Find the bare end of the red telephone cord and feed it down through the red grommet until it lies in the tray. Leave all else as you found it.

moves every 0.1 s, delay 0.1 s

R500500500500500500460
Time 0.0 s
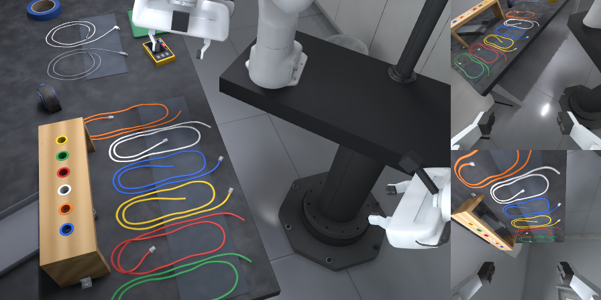C552 R474635421484587454599515494080e587562491 L574664346429559540560519578080e669550382

R501502497501499501460 L502500499
R503506493503496503460 L506500497
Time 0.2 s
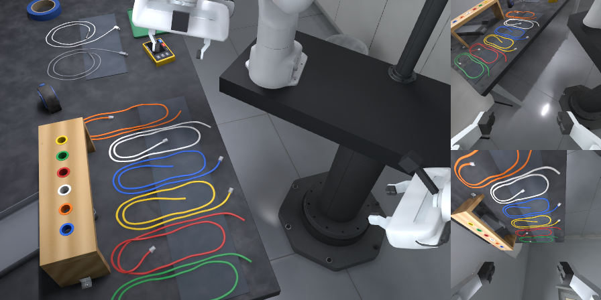C552 R474635421483587454599516494080e587562491 L575664346429559540560519578080e669550382

R507512485506492506500 L512500492
R512519477510488509460 L518500488
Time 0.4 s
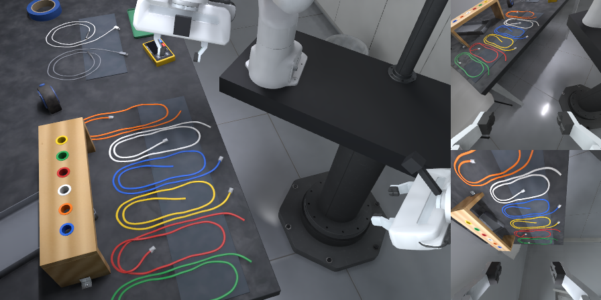C552 R476638418482589457598520501041e586561491 L577664344429559540560519578080e670549382

R515525470514484512472 L524500484
R516529465516481514500 L528500483
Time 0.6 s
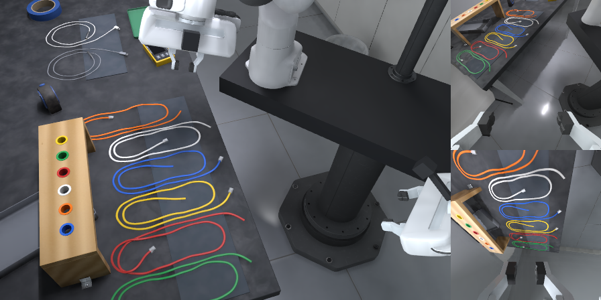C552 R479643411479591464595528515013e583560488 L582664341429559539560519578080e672549382

R518531462518480514500 L528500481
R519532462518479512500e488498467 L525500483
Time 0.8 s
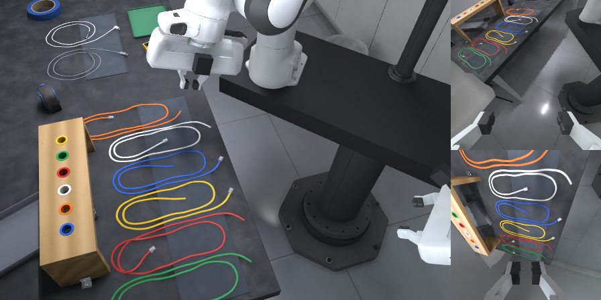C552 R483650403474593474588534534013e580558482 L589664337429559539559519578080e675548382

R519532462518478511500 L520500487
R519531462519478511500 L514500491
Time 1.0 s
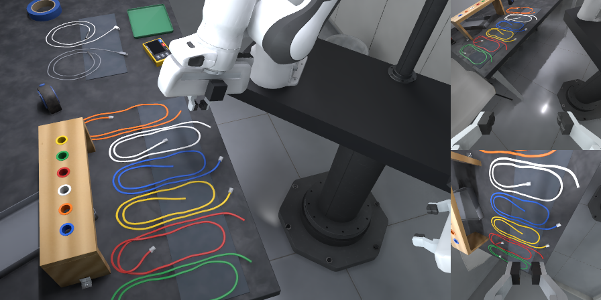C552 R487657395469594482577535553013e578559474 L594664334429559539559519578080e676548381

R519531461520479509500 L508500495
R519531461520479508500
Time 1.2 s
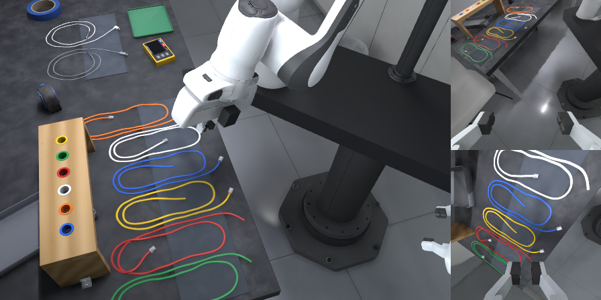C552 R491663388466593489568533566013e578560470 L595664333429559539559519578080e677548381

R518531462519478506500
R518531462518478505500
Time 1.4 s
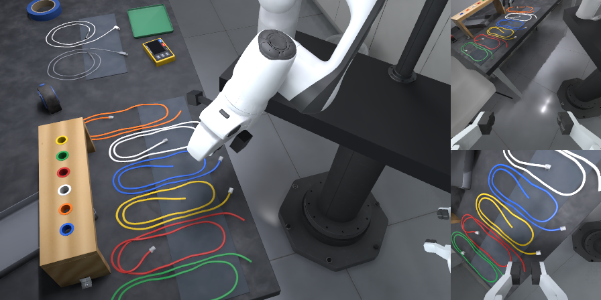C552 R496671377460592500550522584013e579567456 L596664333429559540560519578080e677548381

R517530463516479503500
R516529465513480501500
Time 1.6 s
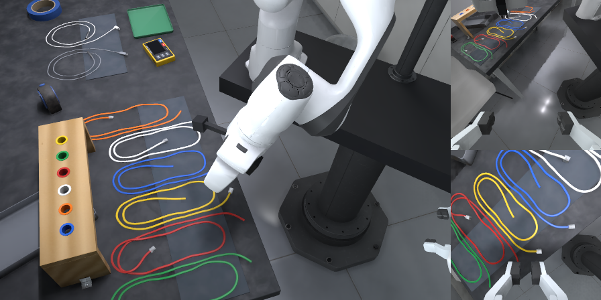C552 R500678369457590505535511593013e580573449 L596664332429559539559519578080e677548381

R513524470509482499500
R510519477507486499500
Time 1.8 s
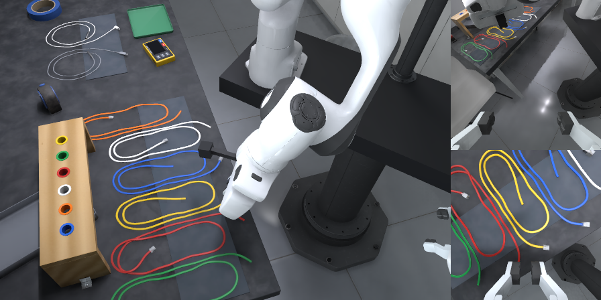C552 R503684362457590507522503598013e579577443 L596664332429559539560519578080e677548381

R506511486504492499500
hold
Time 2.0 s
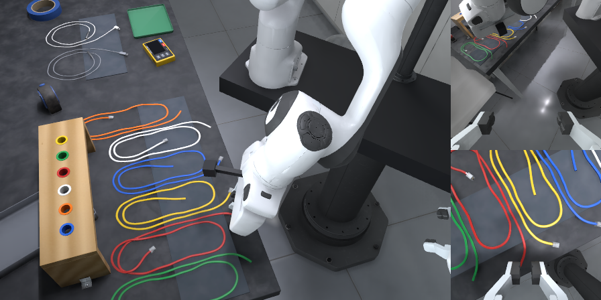C552 R505687359456590507515499599013e579579441 L596664332429559540560519578080e677548381

hold
R499500500499500500500
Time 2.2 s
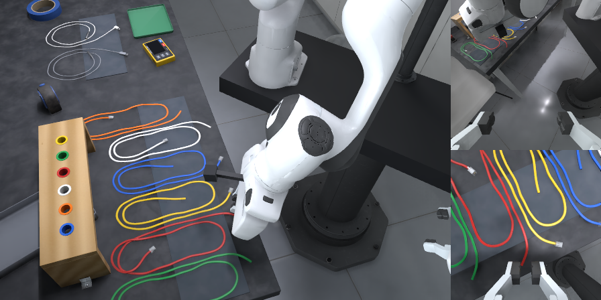C552 R505687359457590507515499599013e578579441 L596664333429559540560519578080e677548381

hold
hold
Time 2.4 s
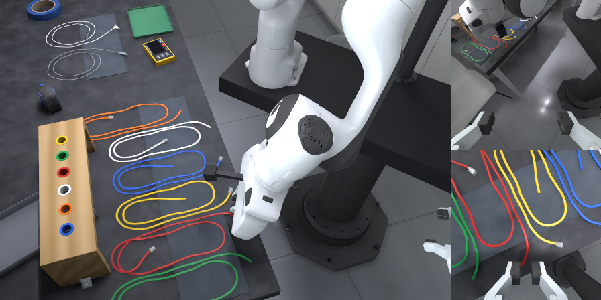C552 R505687358457590507515500599013e578579441 L596664332429559540560519578080e677548381

R501505500500499500500
R502515499500498500500
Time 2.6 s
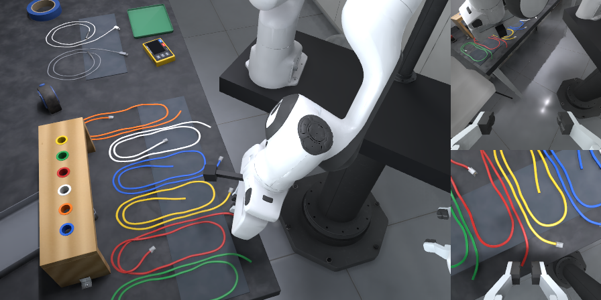C552 R505688358457590506514500599013e578580440 L596664333429559540560519578080e677548381

R503524499500497500500
R502528499
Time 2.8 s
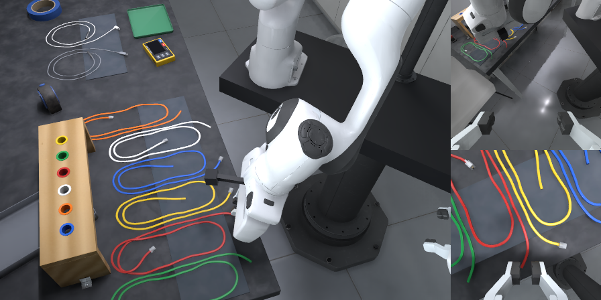C552 R506693358456590505512500599013e579582438 L596664332429559540560519578080e677548381

R501523500
R500514500
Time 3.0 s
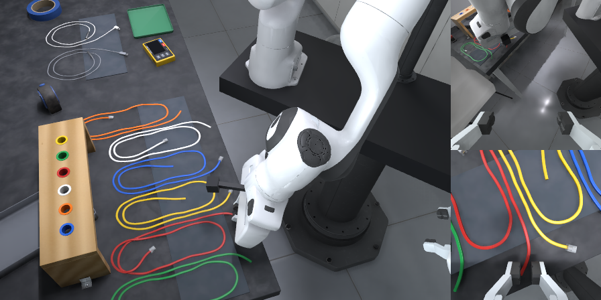C552 R506698358456590505512500599013e579586436 L596664332429559540560519578080e677548381

R500505500
R500502500
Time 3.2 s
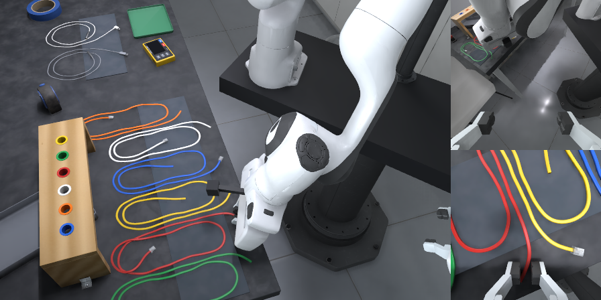C552 R506699358456590505512500599013e579586435 L596664333429559540560519578080e677548381

R499502500
hold
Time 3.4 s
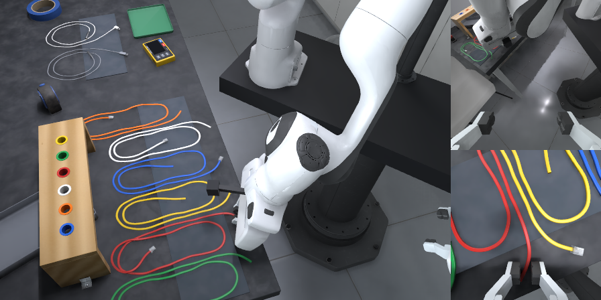C552 R506699358456590505512500599013e579586435 L596664332429559540560519578080e677548381

hold
hold
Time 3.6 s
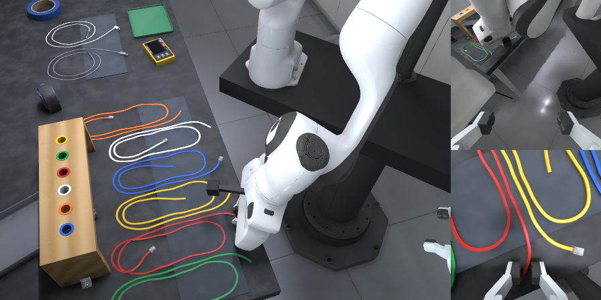C552 R506699358456590505511500599013e579586435 L596664333429559540560519578080e677548381

hold
hold
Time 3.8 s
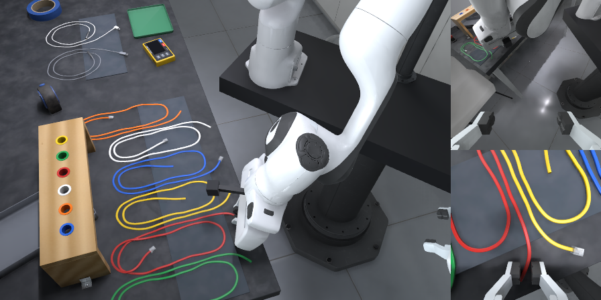C552 R506699358456590505511500599013e579586435 L596664332429559540560519578080e677548381

R500500500500500500486
hold
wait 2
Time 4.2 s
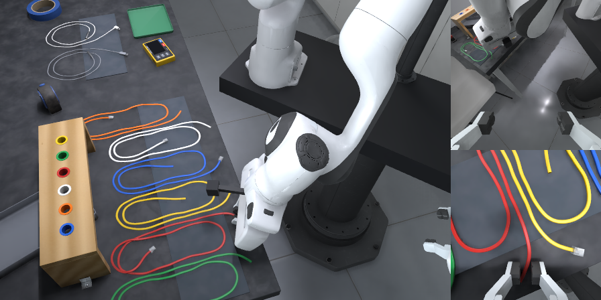C552 R506699358456590505511500599013e579586435 L596664332429559540560519578080e677548381

hold
hold
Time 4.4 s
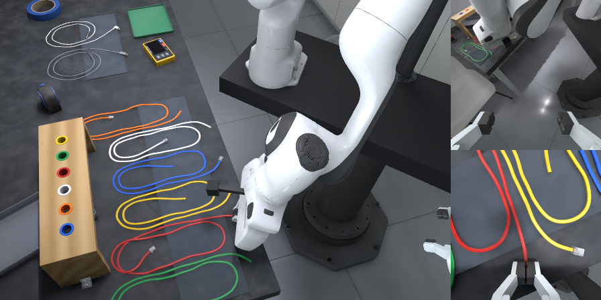C552 R506699358456590505511500599000e579586435 L596664333429559540560519578080e677548381

hold
R503498501
R508495502500498500500
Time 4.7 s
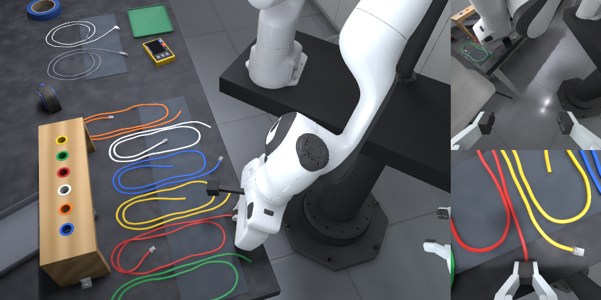C552 R506699358456590505512500599000e579586436 L596664332429559540560519578080e677548381

R519493504500495500500
R529493506500491500500
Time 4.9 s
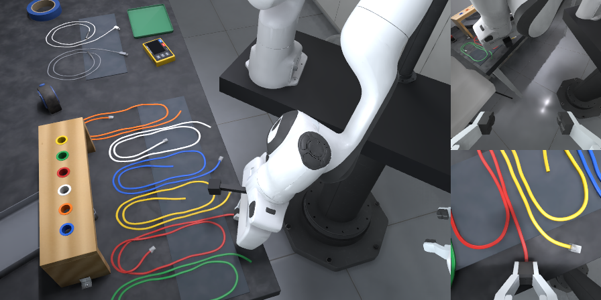C552 R509698359456590504509500600000e580584438 L596664332429559540560519578080e677548381

R539495508500487499500
R544498510501484498500
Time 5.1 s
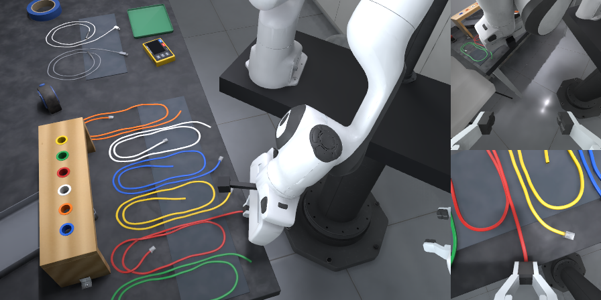C552 R516696360457590500501500600000e583581443 L596664332429559540560519578080e677548381

R548500511501482499500
R548501510501482499500
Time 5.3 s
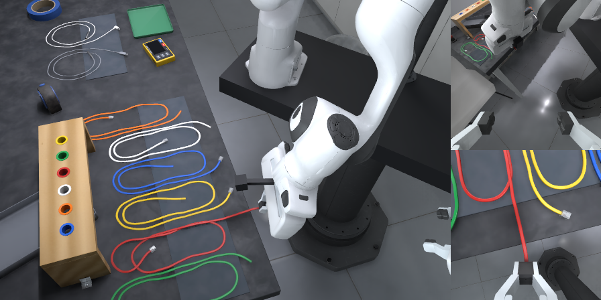C552 R526696363458591495488500599000e585578448 L596664332429559540560519578080e677548381

R548501510501482498500
R548501510501482498500
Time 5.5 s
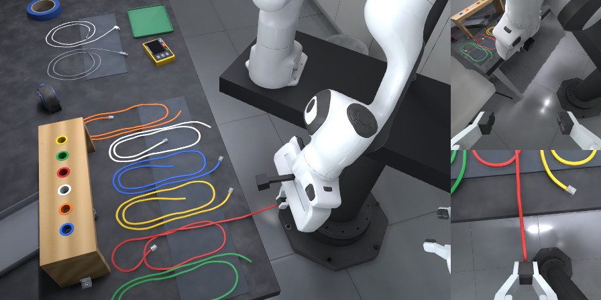C552 R537696365460591490474499596000e587575453 L596664332429559540560519578080e677548381

R549500511501482499500e502489519
R548500510501482499500
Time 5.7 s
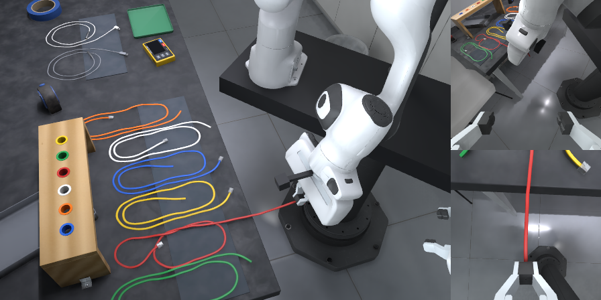C552 R548696368463592485460499592000e587573458 L596664333429559540560519578080e677548381

R542500509500484498500
R537500508500486498500
